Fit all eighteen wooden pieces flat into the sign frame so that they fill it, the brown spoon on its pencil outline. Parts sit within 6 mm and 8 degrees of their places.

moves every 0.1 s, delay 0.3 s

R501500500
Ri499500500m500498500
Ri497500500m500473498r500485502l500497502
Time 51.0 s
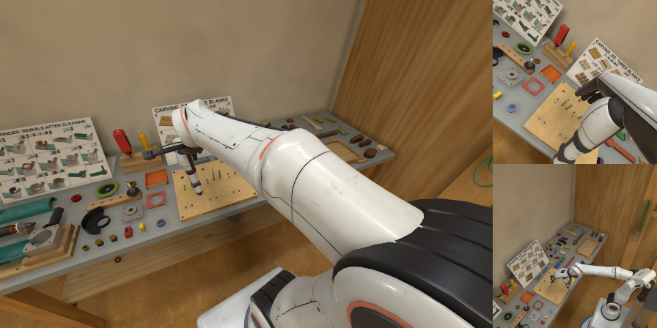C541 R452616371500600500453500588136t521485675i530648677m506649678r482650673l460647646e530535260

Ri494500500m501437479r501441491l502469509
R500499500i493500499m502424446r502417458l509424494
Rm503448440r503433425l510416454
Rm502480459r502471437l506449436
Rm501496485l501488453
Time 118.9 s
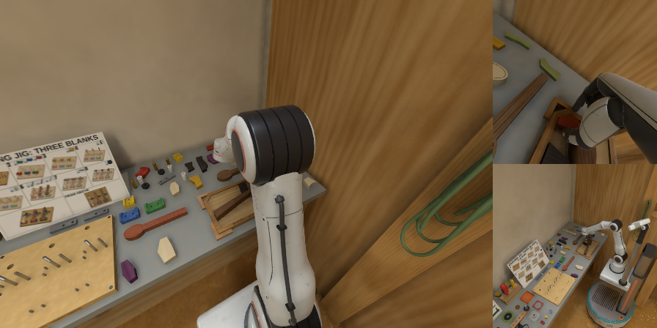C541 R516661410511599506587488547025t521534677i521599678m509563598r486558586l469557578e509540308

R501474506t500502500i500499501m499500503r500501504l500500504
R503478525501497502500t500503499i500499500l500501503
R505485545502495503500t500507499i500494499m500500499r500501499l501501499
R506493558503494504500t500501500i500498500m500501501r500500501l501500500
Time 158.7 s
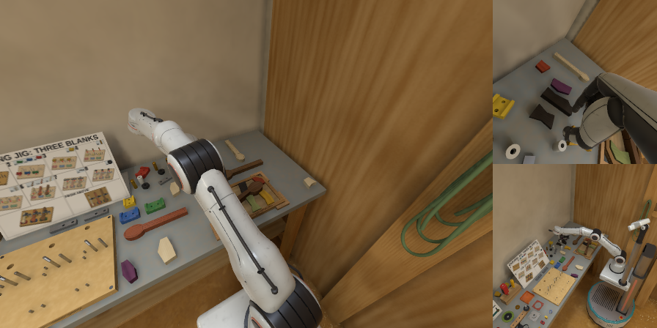C541 R431650431501600499587499549021t521536677i521596678m509562606r486557594l469555584e469578334

R497513505
hold
hold
hold
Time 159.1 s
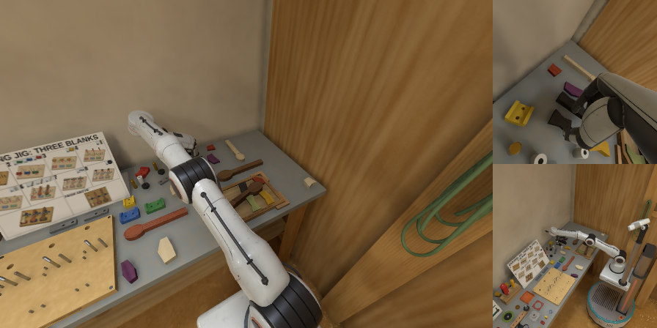C541 R427658438502600500588498548021t521536677i521596678m509562606r486557594l469555584e465591338

R501505500
R501510500500501500500
R501514500
R501513500
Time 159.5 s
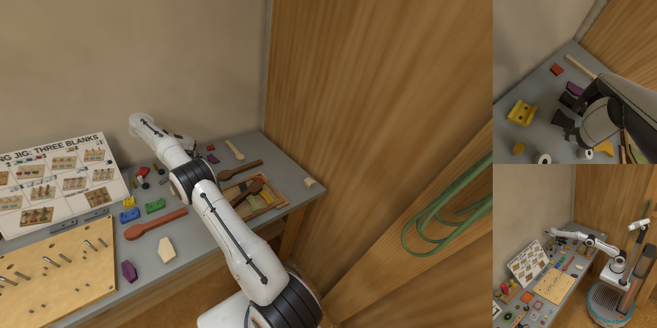C541 R426658439502600501587498549021t521536677i521596678m509562606r486557594l469555584e465591338

R502510499
R502506499
R501502499
hold
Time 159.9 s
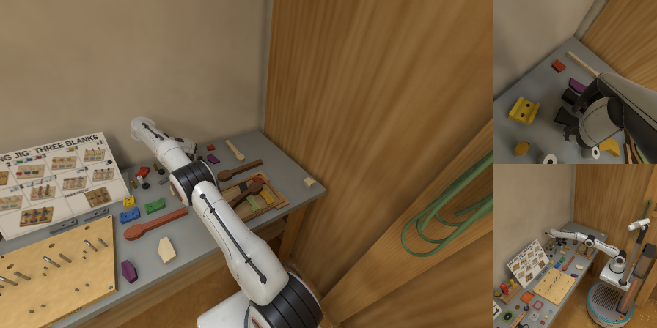C541 R426664439502600501588498548021t521536677i521596678m509562606r486557594l469555584e465593339

Rt500503500i500499501
Rt501505500i500497501
Ri500496500
Rt500506500i500493500
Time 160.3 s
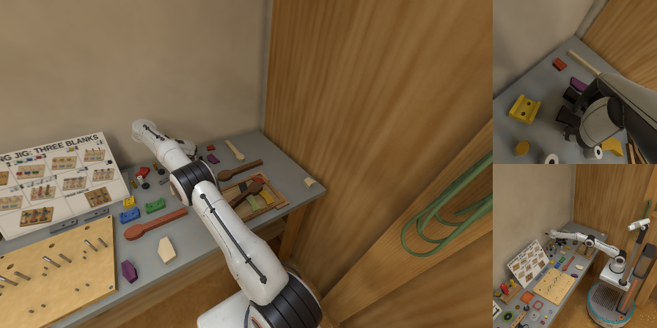C541 R426665439502600501588498548021t521537677i522596678m509562606r486557594l469555584e465593339

Rt500505500i500494500
Rt500505500i500494500
Rt500506500i501493500
Rt500503500i500498500
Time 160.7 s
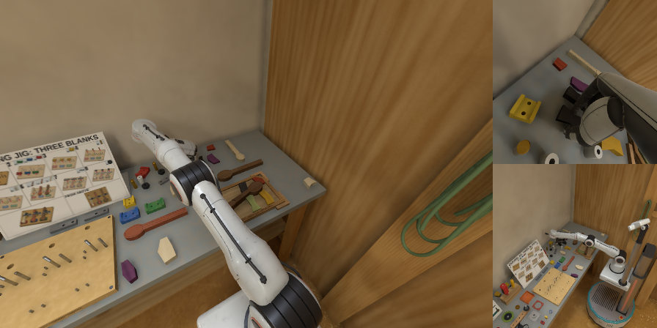C541 R426665439502600501588498548013t521542677i522590679m509562605r486557594l469555584e465593339

Rt501505498i501496498m500500499
Rt501509497i501492497m500500496r500501496l501501497
Rt501512497i501490497m500499495r500500496l501501496
Rt501512497m500500495r500500496
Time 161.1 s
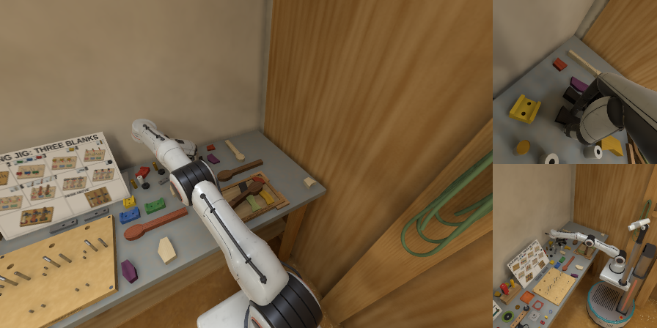C541 R426665439502600501588498548011t521542677i522587679m509562605r486557594l469555584e465593339

Rt501511497m500500495r500500496l501501496
Rm500500496r500500496
Rm500500496r500501496l501501497
R502499500m500500496r500501496l500501497
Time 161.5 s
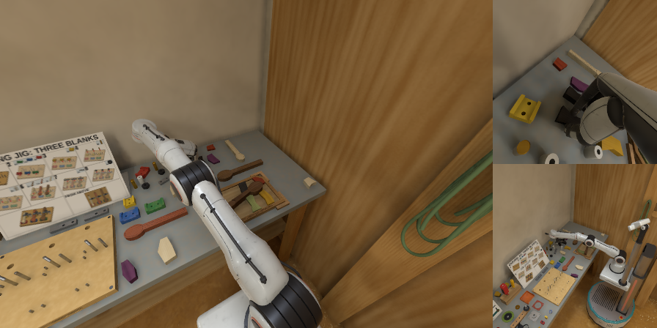C541 R426665439502600501588498548009t521543677i522586678m509562599r486557588l470557580e465593339

R502492500
R502483499m500500496r500501496l500501497
R502474497501498500500
R504472495500495500500m500501496r499501497l500501498
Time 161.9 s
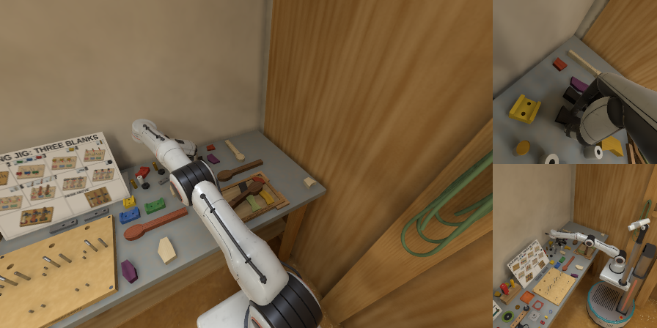C541 R427664439502600501588498548009t521544676i522586678m509562594r486558583l470558575e465593339

R508476493500491500500
R512482490500487500500m500501498r499502499
R515487486500484500500
R516489484500482500500
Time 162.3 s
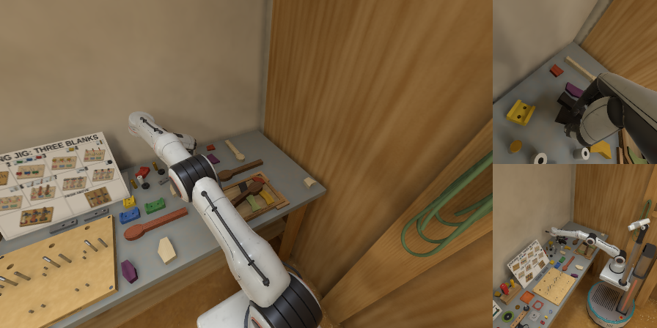C541 R428654437502600501584498554010t521544676i522586678m510563590r486559580l469559573e468582335

R518492482500479500500
R520493480500476501500
R523495478500474501500
R525497475500470500500
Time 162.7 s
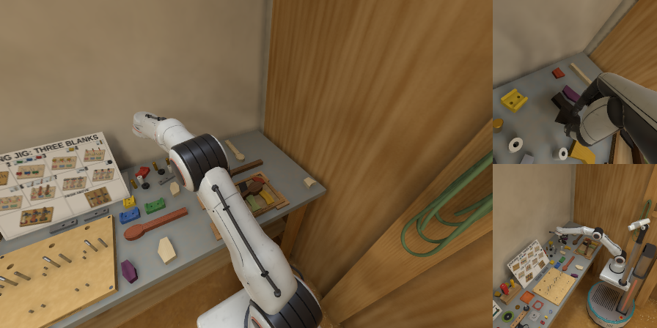C541 R434650431502600502566498575010t521544676i522586678m510564589r485560580l469559573e479560324

R527498472500467500500
R528498471500466501500
R528499472499467501500
R524499477499471501500
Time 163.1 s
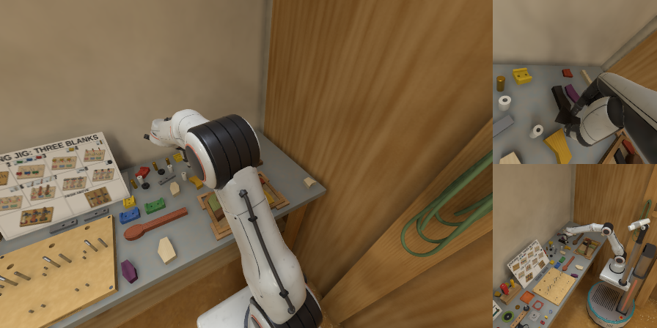C541 R444649420501600502526498596010t521544676i522586678m510564589r485560580l469559573e495543309

R520498482499476501500
R516498485499481500500
R513499487499485500500
R511499489499487501500
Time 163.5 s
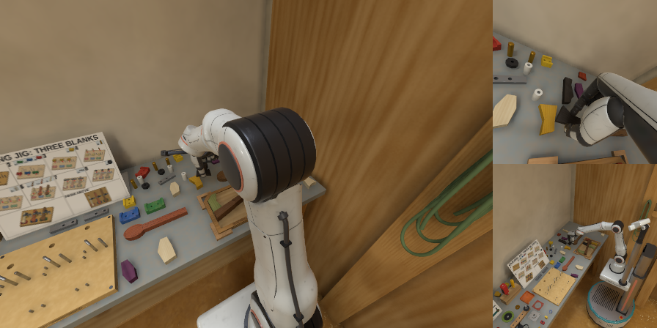C541 R453649410500600502482498598010t521544676i522586678m510564589r485560580l469559573e508536297

R510499491499487501500
R510499491500488501500
R510499491500489500500
R510499490499488500500
